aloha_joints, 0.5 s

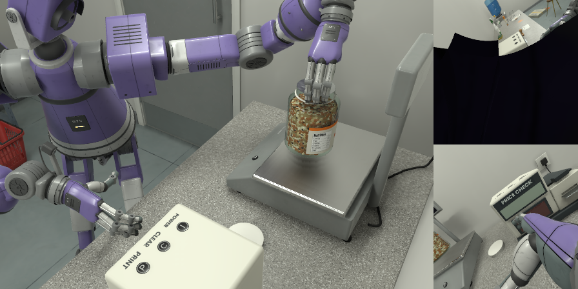R joints 71 31 -67 124 -142 35 -83, 386 154 128, -29 89 -34, 95 31 0, 96, tips 15 -36 106, 21 130 107, 4 131 108, -13 131 104. L joints 2 86 75 68 99 -115 -46, 305 588 298, 0 -1 -100, -85 53 -1, 76, tips 15 -3 124, 21 -93 125, 3 -94 126, -13 -88 122. Torso joints 441. Camera 1013 260 735, -78 11 -62, 17 98 -4
[0.037, 1.502, 1.311, 1.186, 1.728, -2.005, -0.811, 0.79, 0.015, -0.003, 0.124, 0.021, -0.093, 0.125, 0.003, -0.094, 0.126, -0.013, -0.088, 0.122, 1.245, 0.536, -1.168, 2.166, -2.474, 0.612, -1.454, 1.00, 0.015, -0.036, 0.106, 0.021, 0.130, 0.107, 0.004, 0.131, 0.108, -0.013, 0.131, 0.104, 0.441]

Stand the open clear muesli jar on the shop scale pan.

[0.011, 1.489, 1.259, 1.086, 1.682, -1.935, -0.929, 0.64, 0.016, -0.042, 0.119, 0.020, -0.068, 0.124, 0.004, -0.084, 0.125, -0.013, -0.084, 0.122, 1.245, 0.537, -1.168, 2.166, -2.473, 0.612, -1.455, 1.00, 0.014, -0.037, 0.106, 0.021, 0.130, 0.107, 0.004, 0.131, 0.108, -0.013, 0.131, 0.104, 0.441]
